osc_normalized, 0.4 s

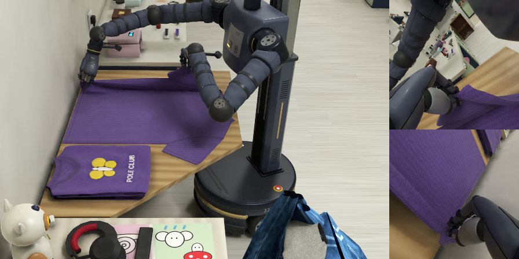R 709 -271 786, 23 -36 -91, 35 90 -27, 0, tips 14 36 125, 22 50 126, 5 51 126, -12 47 122, -27 49 110. L 276 -101 867, -1 -34 -94, 32 89 -33, 0, tips 15 -38 125, 22 -52 126, 4 -51 127, -13 -47 121, -28 -49 109. Base. Camera 1021 1668 1859, -33 -75 -57, -92 39 2

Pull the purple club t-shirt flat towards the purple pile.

[0.019, 0.051, -0.004, -0.059, 0.014, 0.013, 0.99, 0.000, 0.000, 0.000, 0.000, 0.000, 0.000, 0.000, 0.000, 0.000, 0.000, 0.000, 0.000, 0.000, 0.000, 0.000, 0.058, 0.141, -0.007, -0.048, 0.023, 0.000, 1.00, 0.000, 0.000, 0.000, 0.000, 0.000, 0.000, 0.000, 0.000, 0.000, 0.000, 0.000, 0.000, 0.000, 0.000, 0.000, 0.000, 0.000, 0.000]
